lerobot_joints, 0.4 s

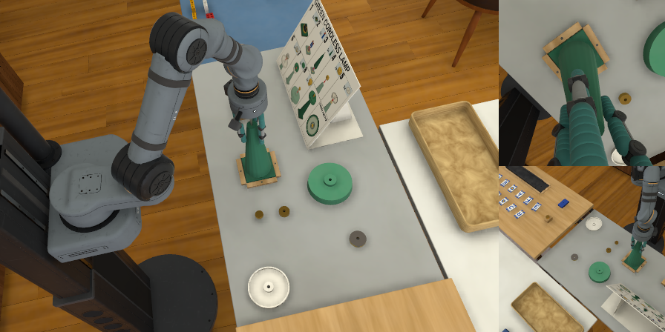R joints 5 -44 33 115 -9 38 -70, 480 198 189, 0 0 -100, 99 15 0, 44. Torso joints 864. Camera 420 -563 1244, 2 53 -85, 98 -19 -10
{"j1.pos": 5.0, "j2.pos": -43.6, "j3.pos": 32.9, "j4.pos": 114.9, "j5.pos": -9.3, "j6.pos": 37.6, "j7.pos": -69.8, "grip.pos": 34, "t1.pos": 863.8}

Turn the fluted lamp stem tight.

{"j1.pos": 1.1, "j2.pos": -38.2, "j3.pos": 32.1, "j4.pos": 116.9, "j5.pos": -8.7, "j6.pos": 36.1, "j7.pos": -23.7, "grip.pos": 28, "t1.pos": 863.8}
